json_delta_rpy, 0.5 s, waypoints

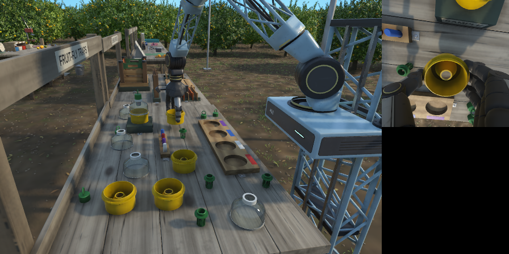R 523 -428 81, 0 0 -100, 14 -99 0, 89, tips 0 -57 176, 30 47 178, 0 55 178, -30 45 178. Base. Camera 570 778 518, -10 -92 -39, -99 10 1

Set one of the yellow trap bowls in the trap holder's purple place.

{"arm": {"position": {"x": -116.8, "y": -0.6, "z": 25.1}, "rotation": {"roll": -0.5, "pitch": 0.4, "yaw": -0.1}, "grip": 0.49, "thumb": {"thumb_x": 0.0, "thumb_y": 11.2, "thumb_z": -0.7}, "index": {"index_x": 0.0, "index_y": -4.6, "index_z": 0.2}, "middle": {"middle_x": 0.0, "middle_y": -14.2, "middle_z": -0.9}, "ring": {"ring_x": 0.0, "ring_y": -2.2, "ring_z": -0.2}}}
